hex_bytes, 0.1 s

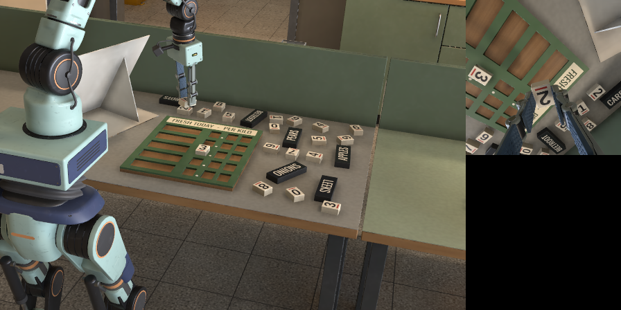R -96 713 1807, 7 99 14, -65 -6 76, 31. Base. Camera 850, 3 45 89, 100 -6 0

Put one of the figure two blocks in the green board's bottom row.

89C7008207E9814760FFF800800800
